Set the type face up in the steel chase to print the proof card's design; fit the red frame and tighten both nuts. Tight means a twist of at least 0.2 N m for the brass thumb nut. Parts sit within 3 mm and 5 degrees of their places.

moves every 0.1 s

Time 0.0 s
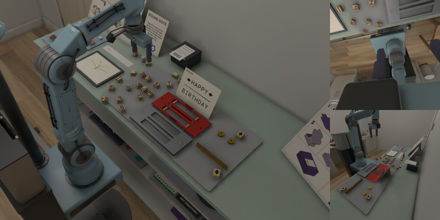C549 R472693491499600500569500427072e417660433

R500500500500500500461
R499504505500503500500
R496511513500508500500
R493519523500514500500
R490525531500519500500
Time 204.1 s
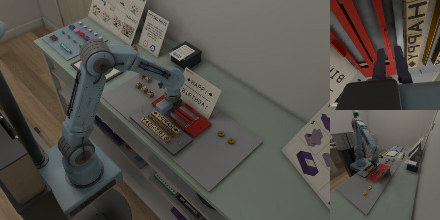C549 R508766476499600500427500431016e446668450

R503513495
R501508497
R499505498
hold
hold
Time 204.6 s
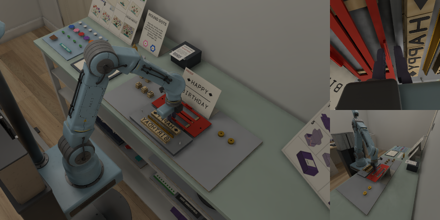C549 R508769475499600500427500431015e448669451

R500501500500500500485
hold
hold
R500501500
hold
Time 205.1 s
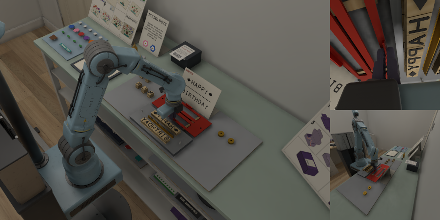C549 R508770475499600500427500431003e448669451

hold
R500500500
R500495500
R499488500
R497478498
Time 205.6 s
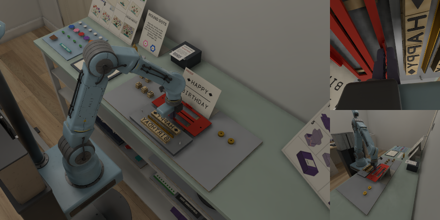C549 R508767475499600500427499431003e447668450

R494473494
R484479484
R474490474
R468497469500499499500
R468500469
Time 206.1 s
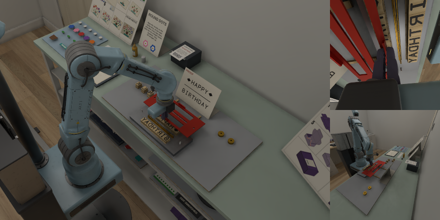C549 R498759465500600500428500431003e434663441

R470501472
R475502476
R483505483
R489506490
R495504496
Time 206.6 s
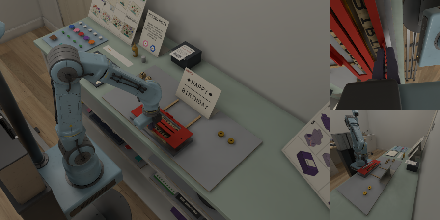C549 R486762453500600500428500431003e425661433

hold
hold
hold
R500501500499501501500
R501502500498501502500
